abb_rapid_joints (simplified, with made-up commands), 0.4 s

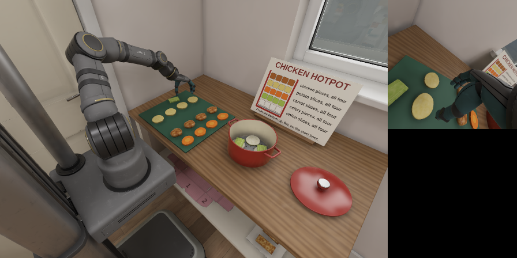R joints -77 52 -55 94 12 33 56, 512 239 99, 0 -1 -100, 92 -40 0, 62, tips 12 3 105, 18 77 106, 3 77 106. Torso joints 572. Base. Camera -33 -431 625, 49 56 -67, 72 -69 -4
MoveAbsJ [-77.5,51.8,-55.0,93.7,12.2,33.1,56.3], v10, fine, tool0;
g_MoveTo 61.6;
Set_thumb [12.4,2.6,104.9];
Set_index [17.8,76.5,105.9];
Set_middle [2.9,77.0,105.7];
Set_torso [571.5];
Set_base [0.0,0.0,0.0];

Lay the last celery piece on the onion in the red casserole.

MoveAbsJ [-76.6,63.0,-51.3,76.5,15.0,38.7,60.3], v300, fine, tool0;
g_MoveTo 61.4;
Set_thumb [12.4,2.5,104.9];
Set_index [17.7,76.7,105.8];
Set_middle [3.0,77.2,105.7];
